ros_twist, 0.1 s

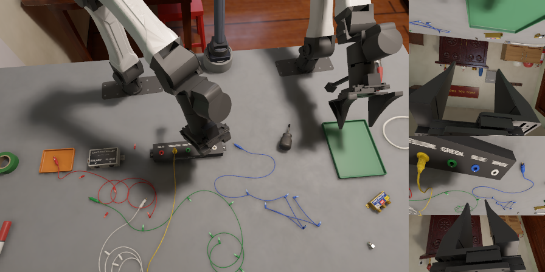R 349 -108 90, 49 22 -84, -43 90 -2, 28. L 354 298 114, 91 -7 -42, 11 99 8, 75. Camera 598 -158 713, -41 8 -91, 16 99 1

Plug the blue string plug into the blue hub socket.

right_twist: {linear: {x: 0.064, y: 0.209, z: -0.075}, angular: {x: 0.01, y: -0.11, z: 0.01}}
right_gripper: {position: 0.028}
left_twist: {linear: {x: 0.000, y: 0.000, z: 0.000}, angular: {x: 0.00, y: 0.00, z: 0.00}}
left_gripper: {position: 0.075}
